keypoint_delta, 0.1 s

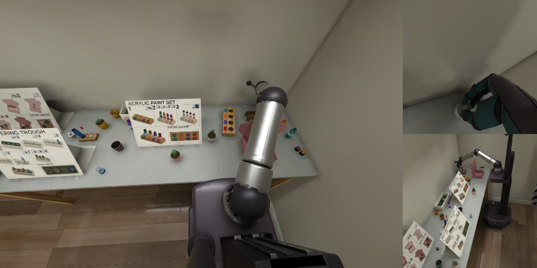R 437 715 759, 4 100 4, 72 -6 69, 7, tips 15 34 124, 24 55 126, 6 57 125, -10 42 56, -22 41 52. Base. Camera 1589, 0 84 55, 100 0 0

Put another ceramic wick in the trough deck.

R500500500505500505495501495t501514496i497492497m500493497r500500499l501499501 B500500500
